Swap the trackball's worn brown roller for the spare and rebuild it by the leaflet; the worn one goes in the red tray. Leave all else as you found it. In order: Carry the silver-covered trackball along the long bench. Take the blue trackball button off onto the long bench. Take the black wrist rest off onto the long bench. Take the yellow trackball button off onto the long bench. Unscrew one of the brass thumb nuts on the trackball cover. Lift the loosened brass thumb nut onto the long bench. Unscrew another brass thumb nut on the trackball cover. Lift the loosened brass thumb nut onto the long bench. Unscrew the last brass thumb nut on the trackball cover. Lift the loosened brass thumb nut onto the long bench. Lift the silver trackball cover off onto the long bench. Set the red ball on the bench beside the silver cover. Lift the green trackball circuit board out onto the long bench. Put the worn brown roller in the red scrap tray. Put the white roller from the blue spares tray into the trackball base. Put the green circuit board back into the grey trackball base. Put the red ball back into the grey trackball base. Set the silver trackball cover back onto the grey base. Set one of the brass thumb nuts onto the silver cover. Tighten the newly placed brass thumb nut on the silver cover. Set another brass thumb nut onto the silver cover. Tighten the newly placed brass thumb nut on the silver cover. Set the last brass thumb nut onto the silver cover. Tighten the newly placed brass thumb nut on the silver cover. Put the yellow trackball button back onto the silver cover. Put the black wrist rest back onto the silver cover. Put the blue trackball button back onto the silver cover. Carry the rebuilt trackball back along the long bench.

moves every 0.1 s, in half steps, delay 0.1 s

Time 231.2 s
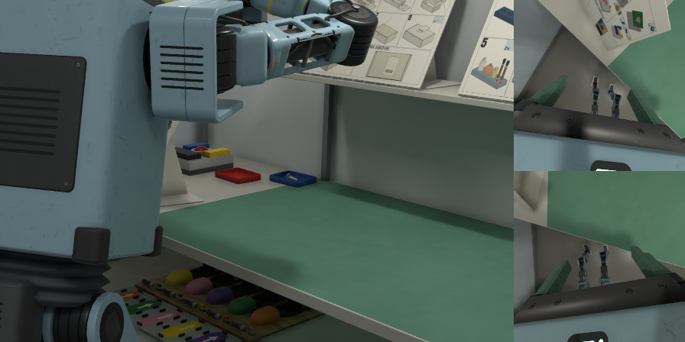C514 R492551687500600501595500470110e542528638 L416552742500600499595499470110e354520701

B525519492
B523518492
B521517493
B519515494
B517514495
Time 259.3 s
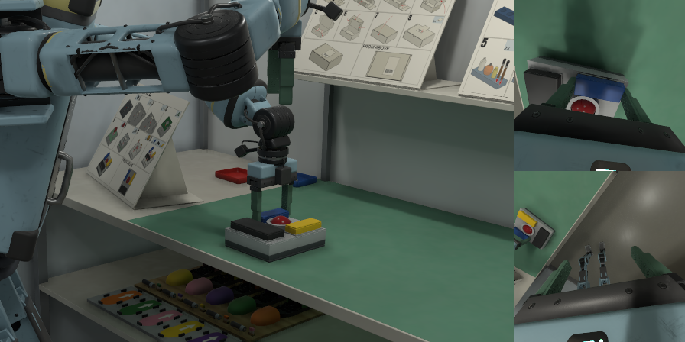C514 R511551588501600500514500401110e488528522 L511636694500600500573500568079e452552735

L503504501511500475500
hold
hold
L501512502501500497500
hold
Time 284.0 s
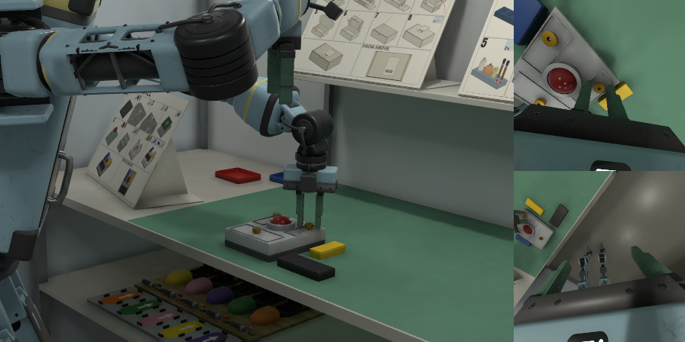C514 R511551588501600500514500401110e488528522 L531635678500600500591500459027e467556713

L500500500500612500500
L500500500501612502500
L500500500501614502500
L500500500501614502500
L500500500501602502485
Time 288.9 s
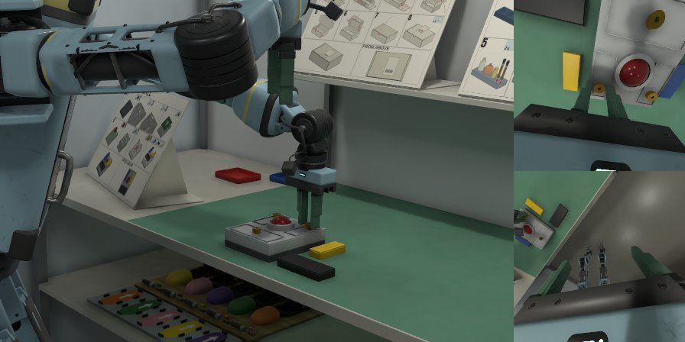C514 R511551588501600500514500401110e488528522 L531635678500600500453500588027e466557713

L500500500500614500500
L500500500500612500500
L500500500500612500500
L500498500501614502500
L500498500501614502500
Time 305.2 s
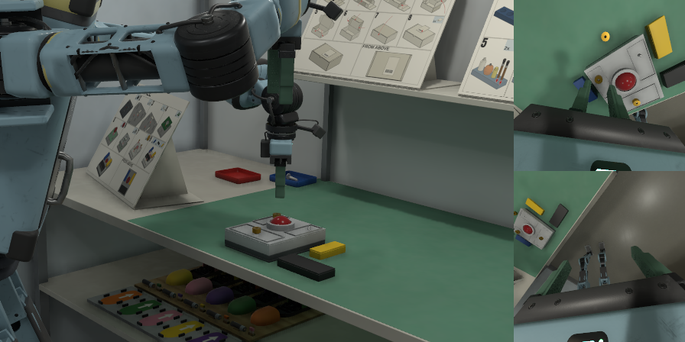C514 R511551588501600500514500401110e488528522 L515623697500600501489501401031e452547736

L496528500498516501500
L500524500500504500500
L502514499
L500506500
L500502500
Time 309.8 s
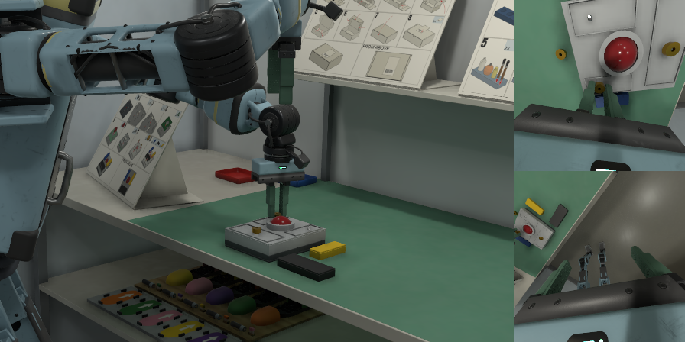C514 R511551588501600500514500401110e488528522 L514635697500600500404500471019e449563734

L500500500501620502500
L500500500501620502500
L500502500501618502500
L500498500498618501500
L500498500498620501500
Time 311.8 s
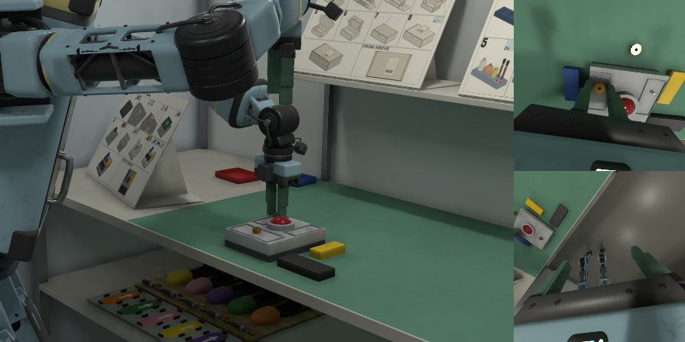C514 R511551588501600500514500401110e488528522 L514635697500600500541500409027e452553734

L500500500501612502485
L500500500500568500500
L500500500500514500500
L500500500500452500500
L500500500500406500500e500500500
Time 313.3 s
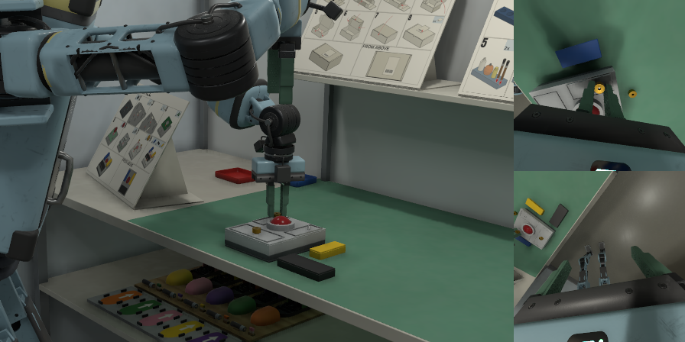C514 R511551588501600500514500401110e488528522 L514635697499600500593501536018e451556735

L500500500501380497500
L500500500499380498500
L500500500500382500500e500504500
L500500500500382500500
L500500500500380500500
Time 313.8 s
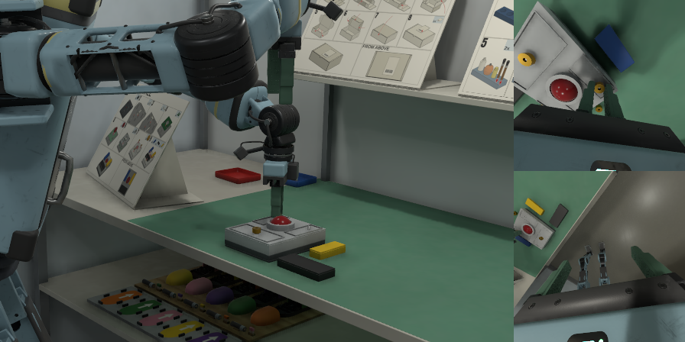C514 R511551588501600500514500401110e488528522 L514635697500600500498500600018e451559735

L500500500499380498500
L500500500499382498500
L500500500499382498500
L500500500500380500500e499504498
L500500500500380500500
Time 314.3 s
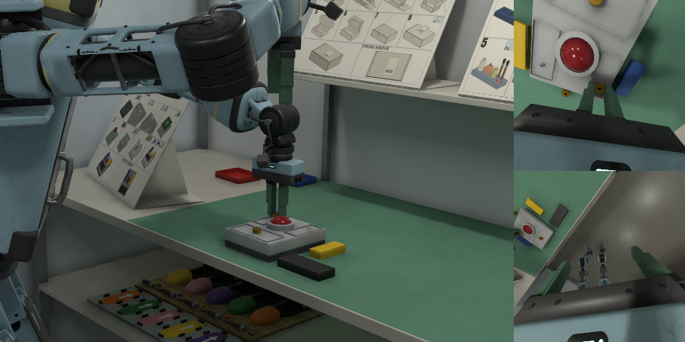C514 R511551588501600500514500401110e488528522 L514635697500600500414500552018e449561735

L500500500500382500500
L500500500499390498500
L500500500499430498500
L500500500500474500500
hold
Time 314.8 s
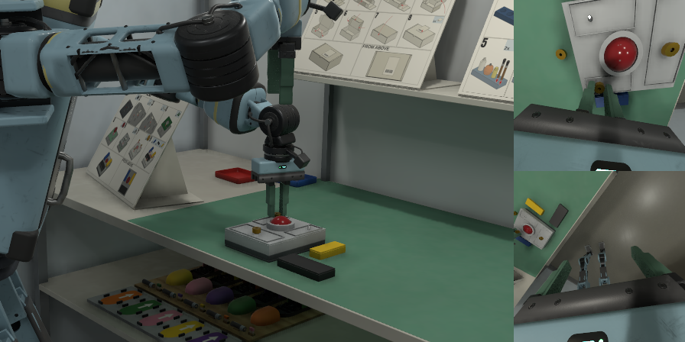C514 R511551588501600500514500401110e488528522 L514635697500600500409500459018e449563734

hold
L500500500500550500510
L500500500501600502509
L500500500501618502500
L500498500500620500500
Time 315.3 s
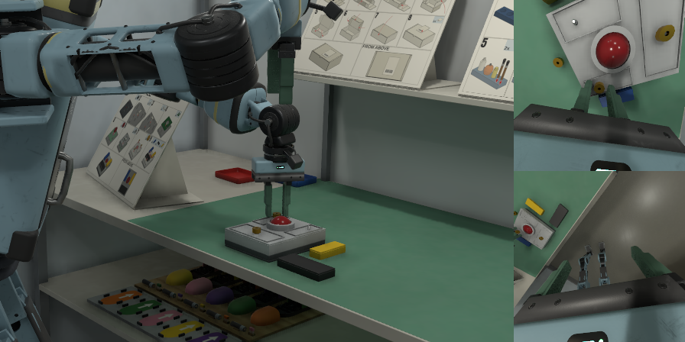C514 R511551588501600500514500401110e488528522 L514635697500600500400500492028e449563734

L498500501500620500500e503484503
L500500500500618500500
L502500499501618502500
L500502500501618502500
L500498500500620500500
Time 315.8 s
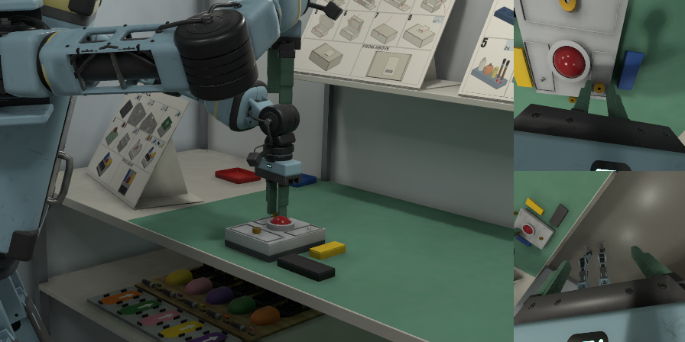C514 R511551588501600500514500401110e488528522 L514635697500600500449500586027e450559734

L500498500500620500500
L500500500501618502500
L500502500501618502500
L500500500499620503500e504486500
L500498500501620502500
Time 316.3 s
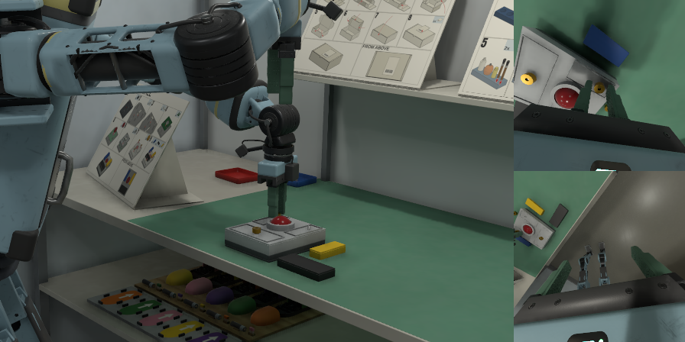C514 R511551588501600500514500401110e488528522 L514635697500600500555500583027e451557734

L500498500500618500500
L499502498498618501500
L500500500501618502500
L500500500501620502500
L500500500501620502500
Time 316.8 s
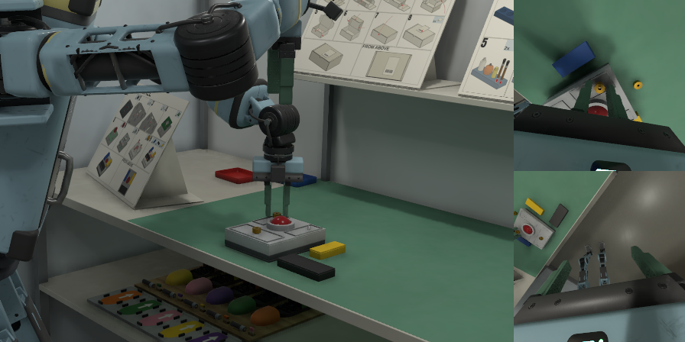C514 R511551588501600500514500401110e488528522 L514635697500600501597500475027e452555735

L500500500500618500500
L500500500500618500500
L501500502501620502500e506488499
L500500500501620502500
L502500499501610502485
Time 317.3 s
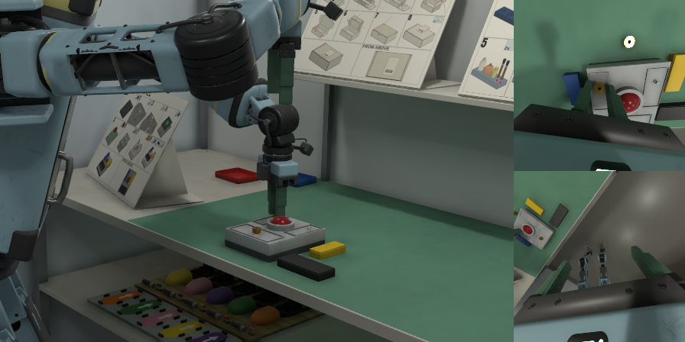C514 R511551588501600500514500401110e488528522 L514635697500600500531500405027e452553735

L500498500501568502500
L500498500500514500500
L500500500500452500500
L500500500500406500500
L500500500499384498500
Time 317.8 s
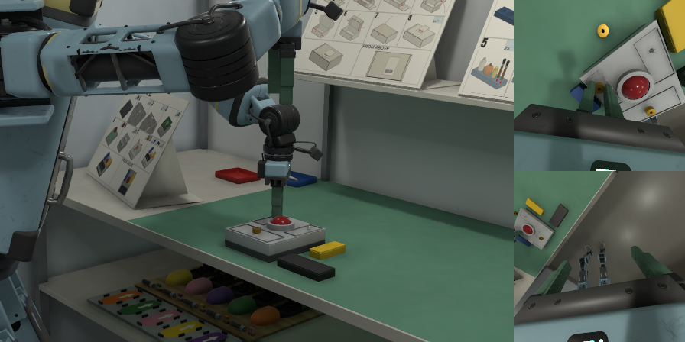C514 R511551588501600500514500401110e488528522 L514635697500600500495500400017e453553734

L500500500499380498500
L500500500499382498500e498500501
L500500500499382498500
L499500498499380498500
L499500498499380498500
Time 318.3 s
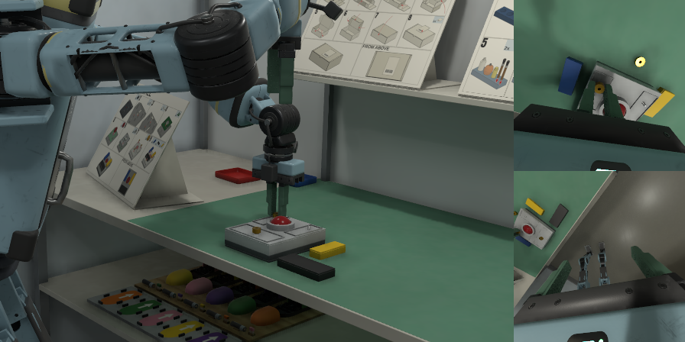C514 R511550588501600500514500401110e488528522 L514635697500600500586500450017e452554735

L500500500499382498500
L500498500499382498500
L500498500499380498500
L500498500499380498500e498502501
L500498500499382498500
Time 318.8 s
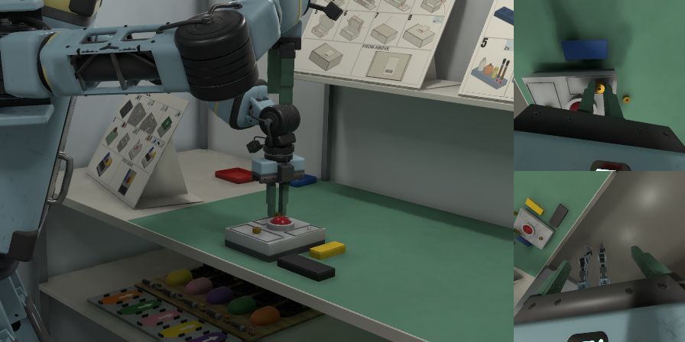C514 R511551588501600500514500401110e488528522 L514635697500600500583500556017e451557735

L500498500499382498500
L500498500499380498500
L500498500502380499500
L500498500500380500500
L500498500499382498500
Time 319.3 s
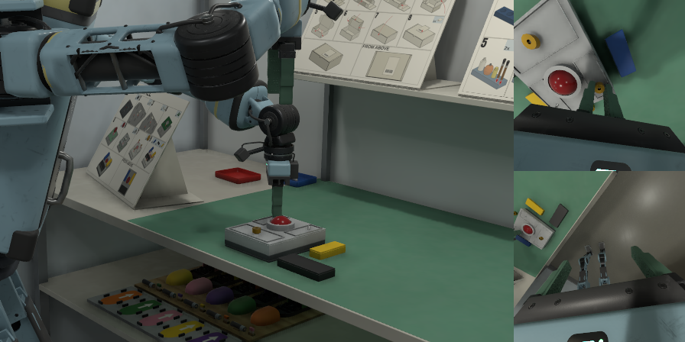C514 R511551588501600500514500401110e488528522 L514635697500600500486500599017e450559735

L500498500499382498500e500504500
L500498500500380500500
L500498500500380500500
L500498500500382500500
L500498500500382500500
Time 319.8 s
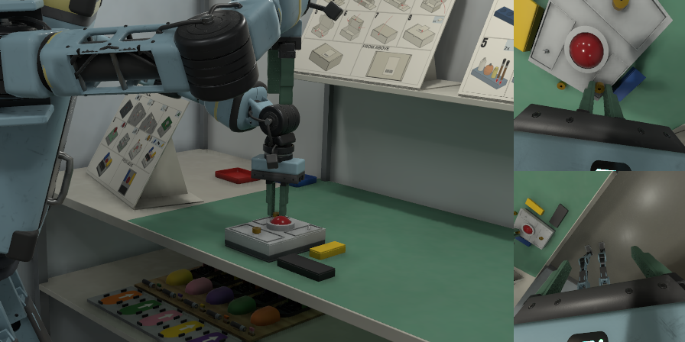C514 R511551588501600500514500401110e488528522 L514635697500600500402500519017e449562734

L500498500502388499500
L500498500502430499500
L500498500499476498500
hold
L498500501500500500500
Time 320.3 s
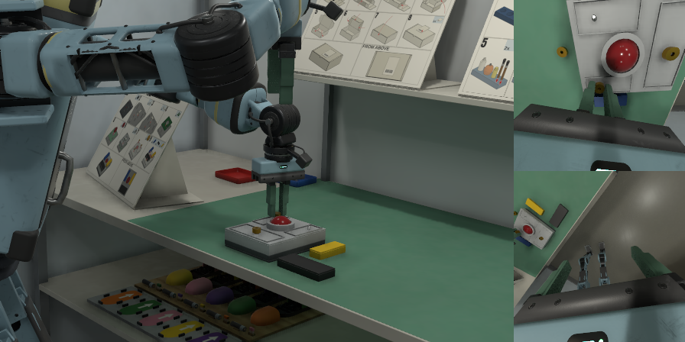C514 R511551588501600500514500401110e488528522 L514635697500600500410500457017e449564734

L498500501500508500510
L500500500500550500500
L500500500501594502500e507484501
L500500500501614502500
L500498500501618502500
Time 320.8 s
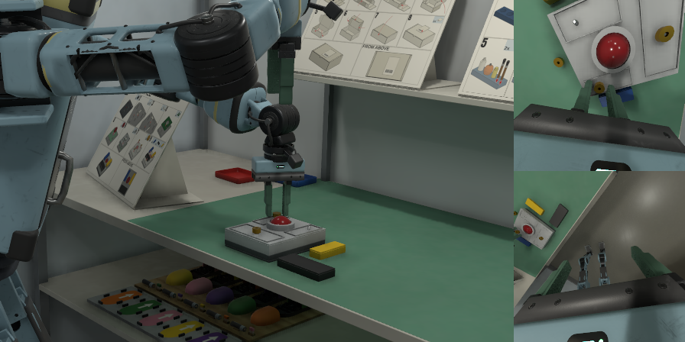C514 R511551588501600500514500401110e488528522 L514635697500600500400500491027e449562734

L500500500500620500500
L500500500500620500500
L498500501501620502500
L500500500501618502500
L502498499500618500500
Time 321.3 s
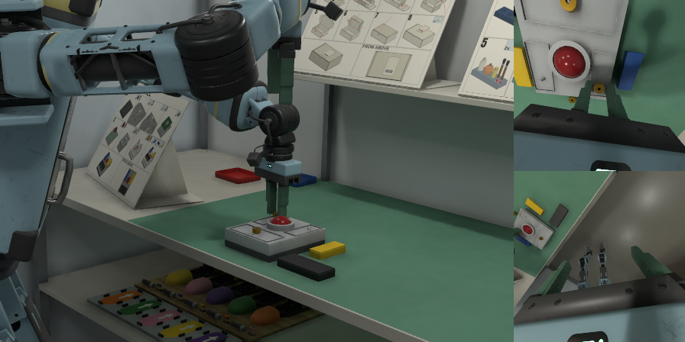C514 R511551588501600500514500401110e488528522 L514635697500600500449499586027e450559735

L500500500500618500500e504484500
L500500500501620502500
L500498500501620502500
L500502500499618503500
L500500500498618501500
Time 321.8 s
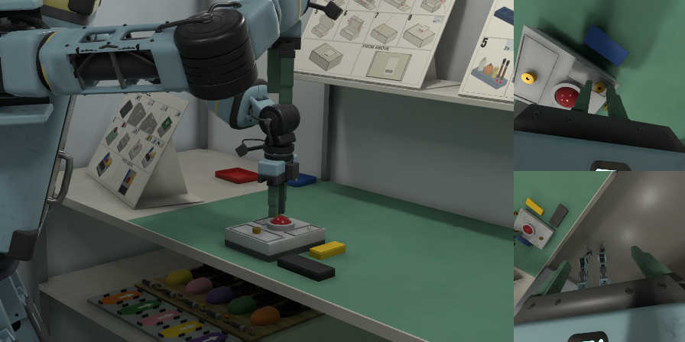C514 R511551588501600500514500401110e488528522 L514635697500600501555500584027e451556734

L500500500500620500500
L500500500501620502500
L500498500501618502500
L500498500500618500500
L500500500500620500500
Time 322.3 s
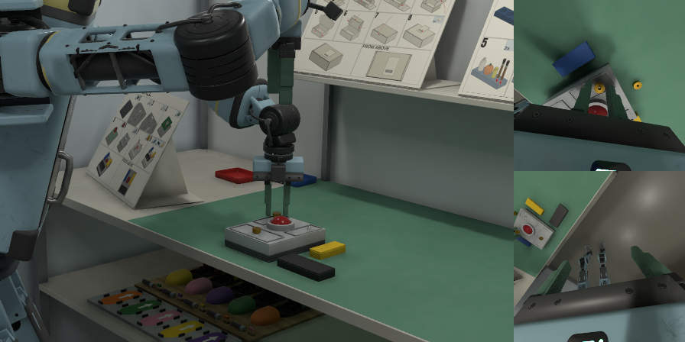C514 R511551588501600500514500401110e488528522 L514635697500600500599500487027e452555734

L500502500501620502500e506488499
L500500500501618502500
L500498500501618502500
L500498500501618502500
L500500500501610502485
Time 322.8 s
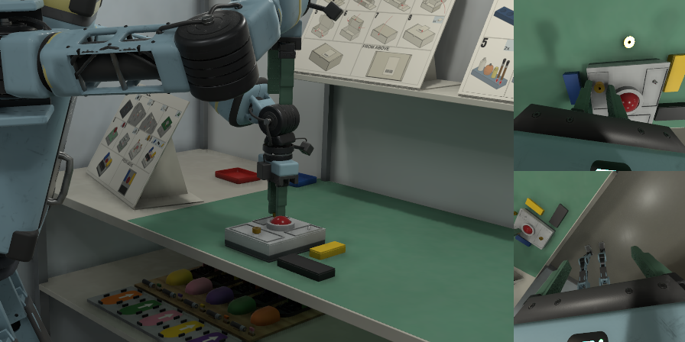C514 R511551588501600500514500401110e488528522 L514635697500600500532500405027e452553735

L500500500500568500500
L502500499500516500500
L500500500500454500500
L500500500500404500500
L500500500499384498500
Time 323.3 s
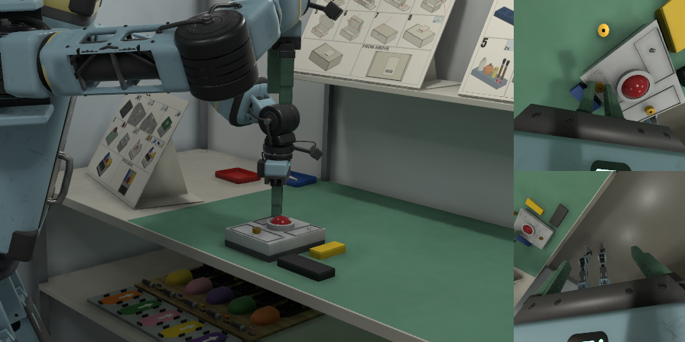C514 R511551588501600500514500401110e488528522 L514635697500600500495500400018e453552735

L500500500499382498500e498500501
L500500500499382498500
L500500500499380498500
L500500500499380498500
L500500500499380498500
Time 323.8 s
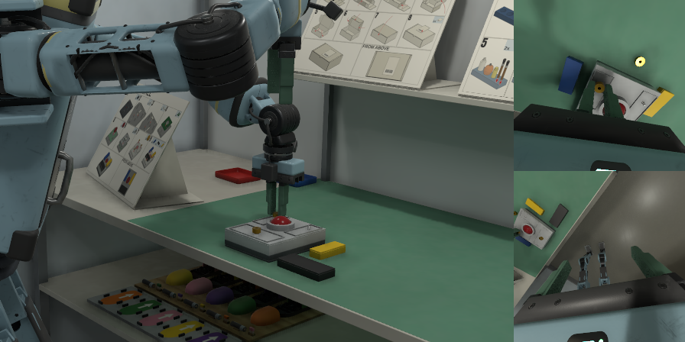C514 R511551588501600500514500401110e488528522 L514635697500600500592500461018e452554735

L500500500499380498500
L500500500499382498500
L500500500500382500500e500502500
L500500500500380500500
L500500500500380500500
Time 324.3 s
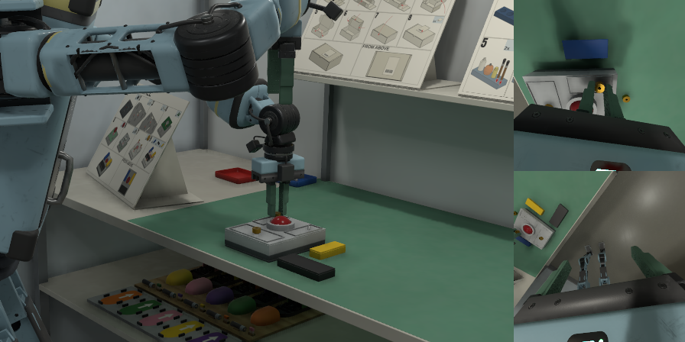C514 R511551588501600500514500401110e488528522 L514635697500600500582500557018e451556735

L500500500499382498500
L500500500501382497500
L500500500502382499500
L500500500500380500500
L500500500499380498500e498504501
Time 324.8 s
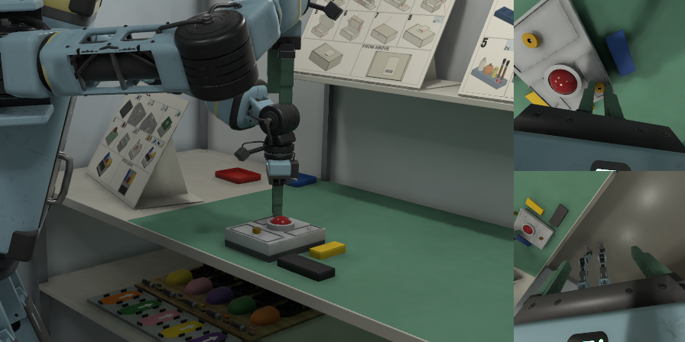C514 R511551588501600500514500401110e488528522 L514635697500600500485500599018e450558735

L498500501499382498500
L500500500499382498500
L500500500500380500500
L500500500500380500500
L500498500500382500500
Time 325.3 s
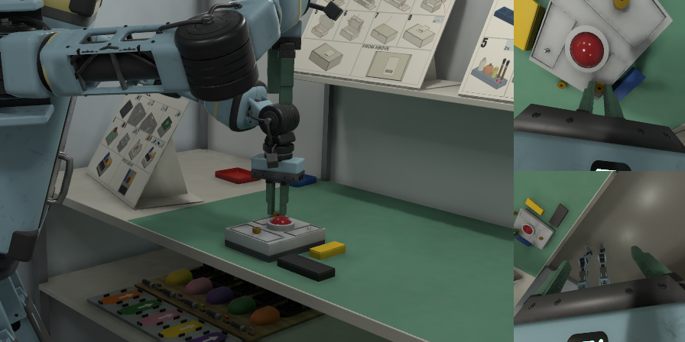C514 R511551588501600500514500401110e488528522 L514635697500600500404500529018e449561735

L500498500500390500500
L500498500500430500500e500500500
L500494500
L500486500
L500482500500500500500
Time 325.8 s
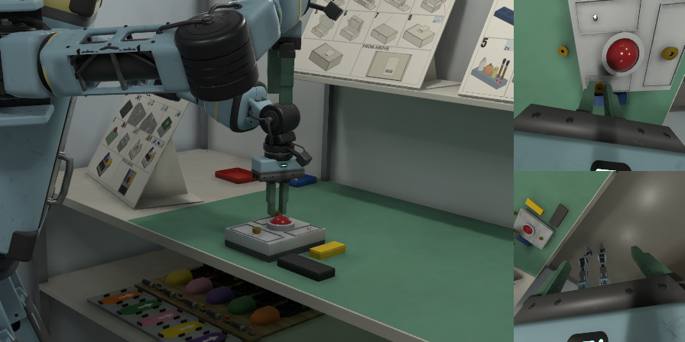C514 R511551588501600500514500401110e488528522 L514633697499600500410500456018e449562735

L500488500
hold
hold
L500480500
L500460500500502500500
